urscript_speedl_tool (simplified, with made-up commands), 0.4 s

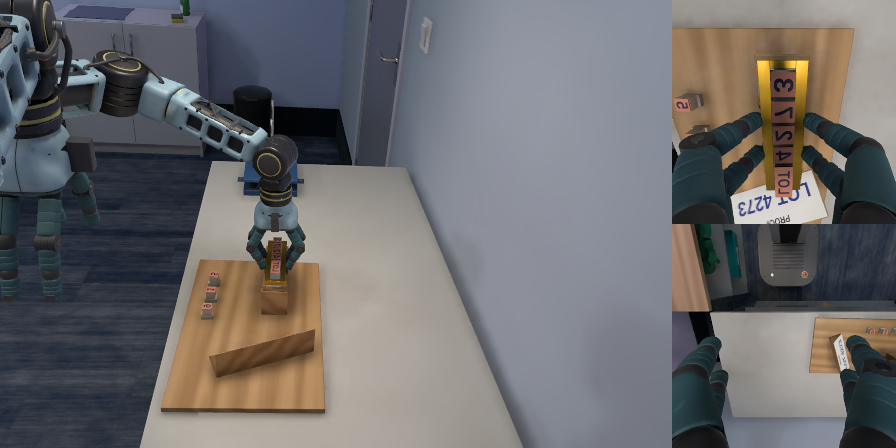R -266 344 482, 0 100 0, -8 0 100, 112, tips 19 -66 131, 19 66 131, -19 66 131, -19 -66 131. L -70 650 922, 3 100 0, 100 -3 4, 34, tips 19 24 130, 19 -26 131, -19 -26 131, -19 25 131. Camera 746, 4 52 85, 100 -8 0

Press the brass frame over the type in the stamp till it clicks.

right: speedl(in_tool([0.001, -0.001, 0.000, 0.00, 0.00, 0.00]), a=5)
right: rq_move(0)
right: set_thumb([0.000, 0.000, 0.000])
right: set_index([0.000, 0.000, 0.000])
right: set_middle([0.000, 0.000, 0.000])
right: set_ring([0.000, 0.000, 0.000])
left: speedl(in_tool([0.000, -0.002, 0.023, 0.00, 0.00, 0.00]), a=5)
left: rq_move(215)
left: set_thumb([0.000, -0.031, -0.017])
left: set_index([0.000, 0.044, -0.031])
left: set_middle([0.000, 0.043, -0.031])
left: set_ring([0.000, -0.043, -0.031])
